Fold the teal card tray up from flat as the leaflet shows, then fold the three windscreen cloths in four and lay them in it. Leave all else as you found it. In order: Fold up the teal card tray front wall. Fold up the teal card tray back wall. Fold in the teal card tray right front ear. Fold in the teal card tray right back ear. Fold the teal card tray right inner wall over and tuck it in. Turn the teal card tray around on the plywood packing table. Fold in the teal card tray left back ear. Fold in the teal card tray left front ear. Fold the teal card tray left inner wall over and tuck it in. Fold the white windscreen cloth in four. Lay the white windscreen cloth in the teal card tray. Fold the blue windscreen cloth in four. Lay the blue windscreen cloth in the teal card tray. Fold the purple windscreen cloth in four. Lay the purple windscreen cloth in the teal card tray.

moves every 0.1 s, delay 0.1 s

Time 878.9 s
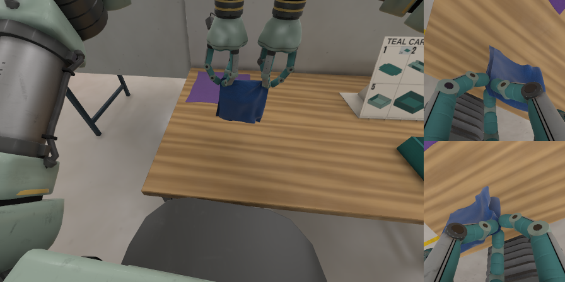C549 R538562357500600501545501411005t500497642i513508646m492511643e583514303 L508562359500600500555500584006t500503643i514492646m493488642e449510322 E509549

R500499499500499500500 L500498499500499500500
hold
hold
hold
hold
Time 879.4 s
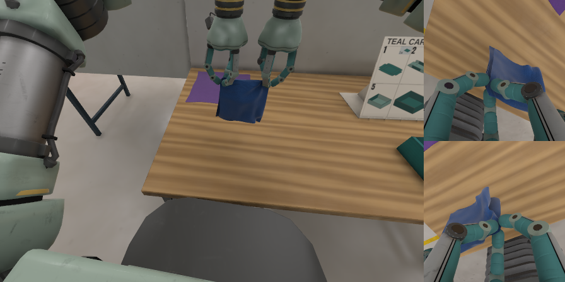C549 R538562357500600500546501411005t500497642i513508646m492511643e583514303 L508562359500600500554500584006t500503643i514492646m493488642e449509322 E509549

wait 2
B500497500
B500491500
L500499498 B500483500
R503499498500500500500 B500476500
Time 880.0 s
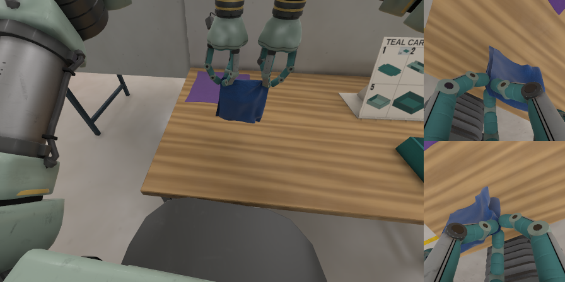C549 R540562357500600500546500411005t500497642i513508646m492511643e586514303 L510562359501600500554500584006t500503643i514492646m493488642e452509321 E509549

B500470500
B500464500
B500457500
B500451500
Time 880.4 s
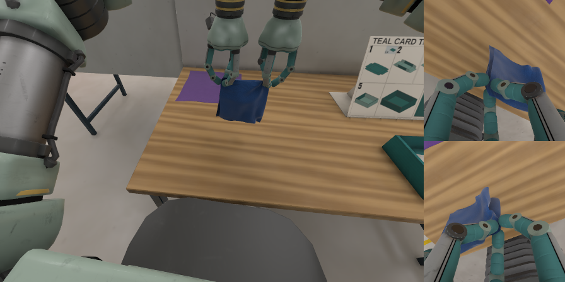C549 R544560356500600500545500411005t500497642i513508646m492511643e588512302 L514560358500600500555500584006t500503643i514492646m493488642e454508321 E509549

B500446500
B500442500
B500437500
B500433500
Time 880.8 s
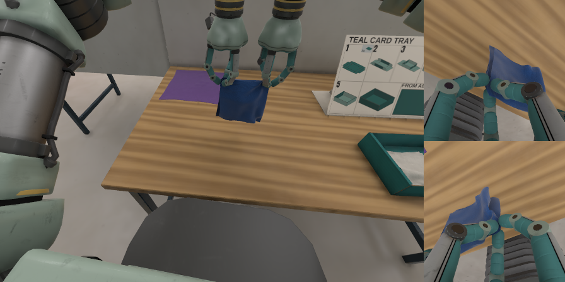C548 R548558358500600500546500411005t500497642i513508646m492511643e593510304 L518558359500600500554500584006t500503643i514492646m493488642e459506322 E509549

B500430499
B500427499
B500424500
B500422500
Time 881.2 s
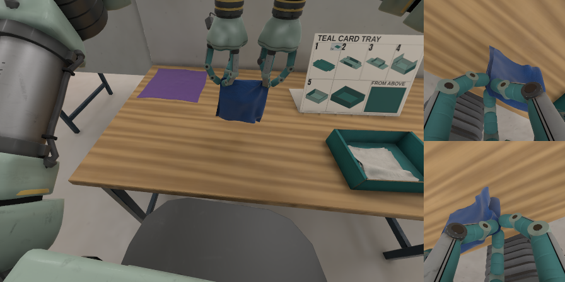C549 R545562356500600500545500411005t500497642i513508646m492511643e589514301 L515562358500600500555500584006t500503643i514492646m493488642e455510321 E509549

B500421500
B500421500
B500421500
B500422500
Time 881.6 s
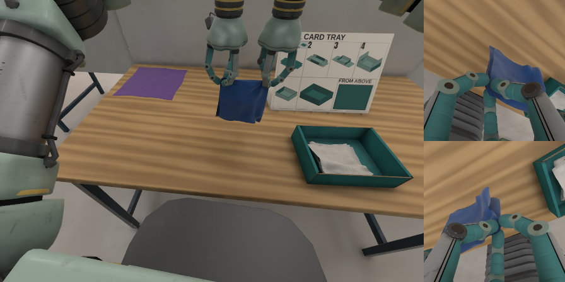C549 R546560355500600500544500410005t500497642i513508646m492511643e589512300 L516560357500600500555500583006t500503643i514492646m493488642e456508320 E509549

B500423499
B500425500
B500428500
B500431500
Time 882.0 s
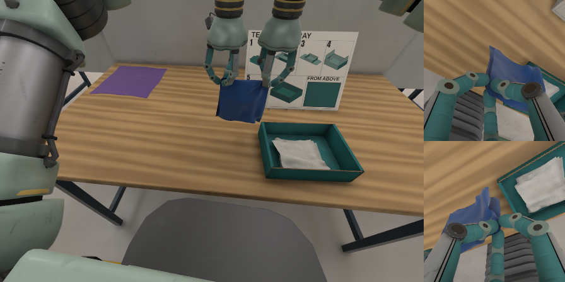C549 R545563359500600500546500411005t500497642i513508646m492511643e589515305 L515563361500600500554500584006t500503643i514492646m493488642e455510323 E509549

L498499499 B500435500
B500439500
B500443500
B500448499
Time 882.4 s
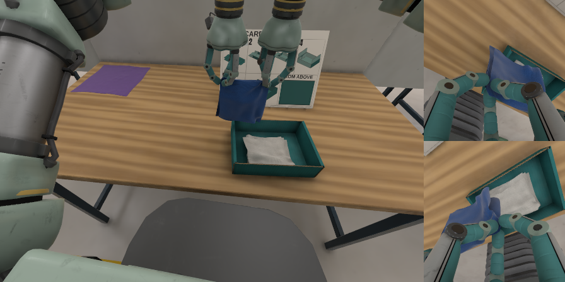C548 R544561358500600500544500410005t500497642i513508646m492511643e587513303 L514561360500600500556500583006t500503643i514492646m493488642e454508324 E509549

B500454500
B500460500
B500466500
B500472500
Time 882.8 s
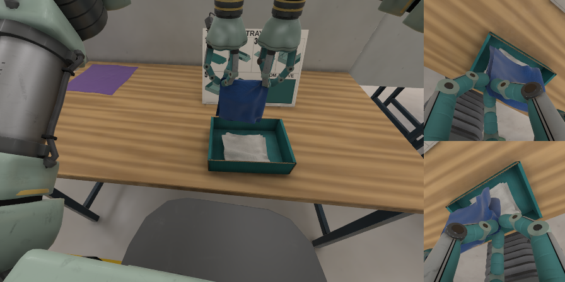C549 R540560358500600500546500411005t500497642i513508646m492511643e584512304 L510560360500600500554500584006t500503643i514492646m493488642e450508323 E509549

B500479500
B500486500
B500493500
hold
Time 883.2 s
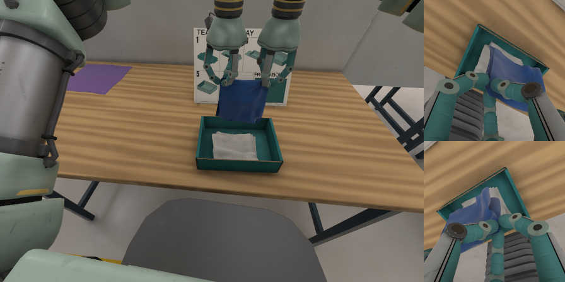C548 R540558358500600500545500411005t500497642i513508646m492511643e583511303 L510558359500600500554500584006t500503643i514492646m493488642e449506322 E509549

hold
hold
hold
hold
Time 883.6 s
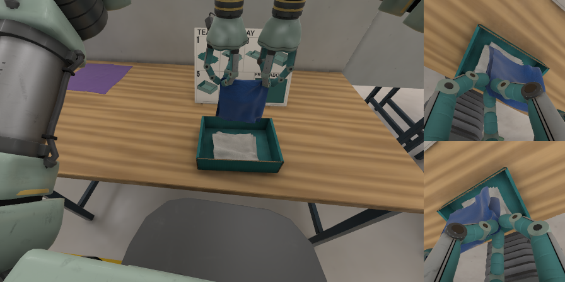C549 R538559358500600500545500411005t500497642i513508646m492511643e582511304 L508559360500600500555500584006t500503643i514492646m493488642e448507323 E509549

hold
hold
hold
R499499504501500500500 L499499504501500500500
R500499511502500500500 L499499511502500500500
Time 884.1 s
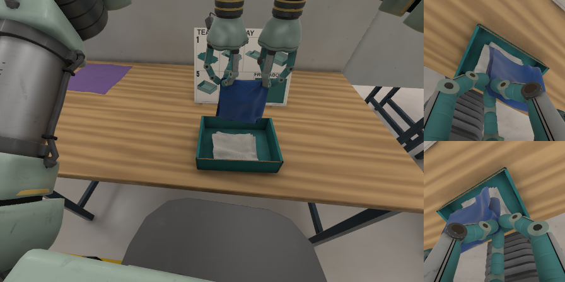C548 R539558358500600500545500411005t500497642i513508646m492511643e583511303 L509558360500600500554500584006t500503643i514492646m493488642e450506322 E509549

R500500524504500500500 L500500524504500500500
R501501535505500500500 L500501534505500500500
R500503541507499499500 L500503541506499499500
R501505543507499499500 L500505542507499499500
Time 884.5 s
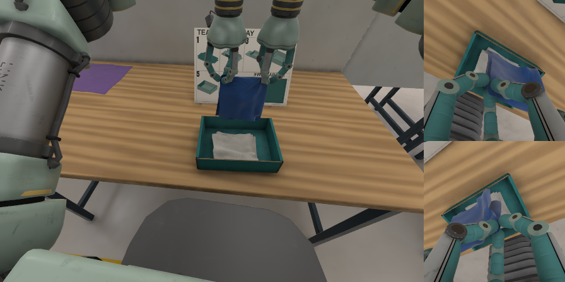C548 R539559365500600504545503411005t500497642i513508646m492511643e578512306 L510559367500600503554497584006t500503643i514492646m493488642e454508323 E509549

R500507539508499499500 L500506539508499499500
R500508535508499499500 L500508534509499500500
R500509528508499499500 L500509528509499500500
R501512522508500499500 L500512521508500500500
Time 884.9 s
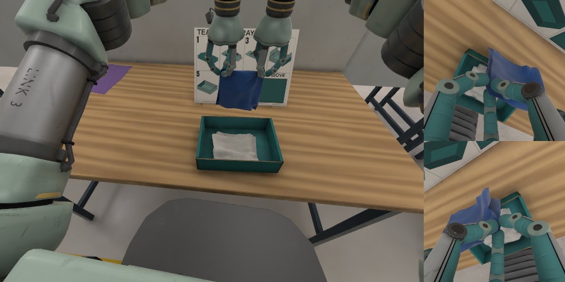C548 R540561377500599511546510412005t500497642i513508646m492511643e571515309 L510561379501599511553491584006t500503643i514492646m493488642e459511324 E509549

R501518516506500500500 L500517516506500500500
R501524511505500500500 L500524511
R500531507 L500531507
R500535503 L500535503
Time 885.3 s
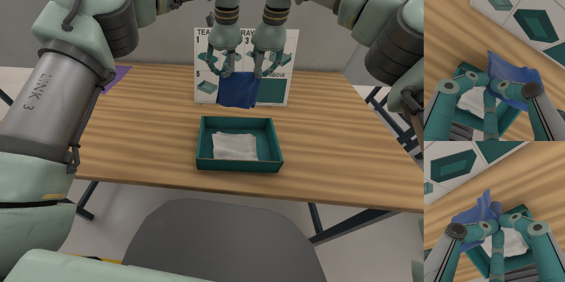C548 R540567383501599517546515413005t500497642i513508646m492511643e571520311 L510566385501599516553486583006t500503643i514492646m493488642e459516326 E509549

R499534494499500500500 L499535494
R499530484498500500500 L499531484499500499500
R498524473497500500500 L498524473497500500500
R498517465496500501500 L497517465496500500500
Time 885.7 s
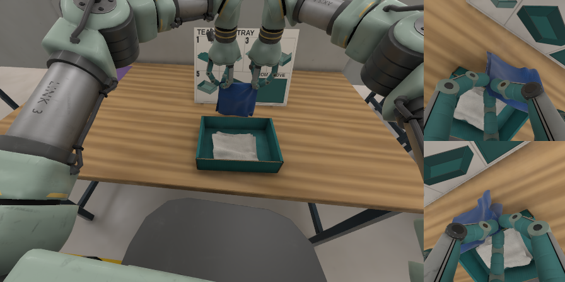C548 R540577382501599516547514413005t500497642i513508646m492511643e576525311 L510577383501599516553486583006t500503643i514492646m493488642e454520328 E509549

R498511460495500501500 L497511460494500500500
R498507459493500501500 L497507459494500500500
R498504458493500500500 L497504459493500500500
R498503459492500500500 L498502459493500500500
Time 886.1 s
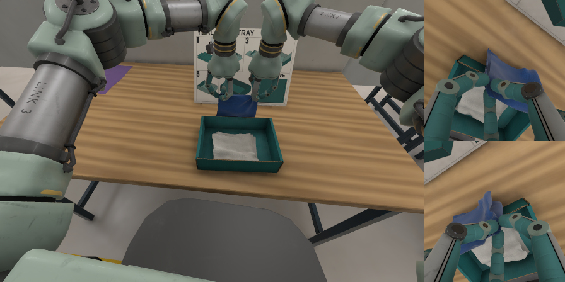C548 R539581371500599512547510412005t500497642i513508646m492511643e584525309 L509581372501599511553490584006t500503643i514492646m493488642e448520328 E509549

R498503460493500500500 L497502461493500500500
R498504462493500501500 L498504462493500500500
R498507465 L497507465494500501500
R498510467496500501500 L498510467495500501500
